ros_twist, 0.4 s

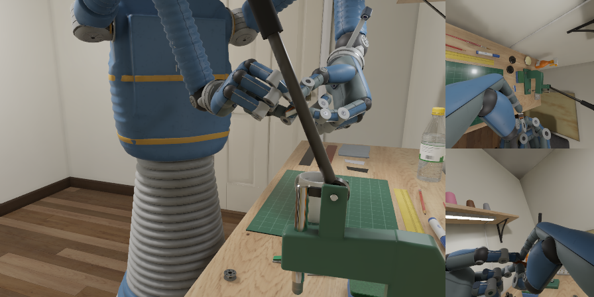R 789 43 252, 77 52 -37, 63 -52 57, 1, tips 30 54 176, 33 91 179, 11 70 107, -19 67 95. L 787 71 261, 13 -98 -12, -67 -18 72, 11, tips 27 -49 198, 29 -101 199, 11 -70 120, -18 -65 106. Camera 1374 -383 344, -89 39 -24, 40 91 0

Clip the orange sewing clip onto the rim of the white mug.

right_twist: {linear: {x: 0.000, y: 0.000, z: 0.000}, angular: {x: 0.00, y: 0.00, z: 0.00}}
right_gripper: {position: 0.000}
right_thumb: {thumb_x: 0.000, thumb_y: 0.000, thumb_z: 0.000}
right_index: {index_x: 0.000, index_y: 0.000, index_z: 0.000}
right_middle: {middle_x: 0.000, middle_y: 0.000, middle_z: 0.000}
right_ring: {ring_x: 0.000, ring_y: 0.000, ring_z: 0.000}
left_twist: {linear: {x: 0.000, y: 0.000, z: 0.000}, angular: {x: 0.00, y: 0.00, z: 0.00}}
left_gripper: {position: 0.004}
left_thumb: {thumb_x: 0.000, thumb_y: -0.014, thumb_z: 0.000}
left_index: {index_x: 0.000, index_y: 0.009, index_z: 0.000}
left_middle: {middle_x: 0.000, middle_y: 0.000, middle_z: 0.000}
left_ring: {ring_x: 0.000, ring_y: 0.000, ring_z: 0.000}
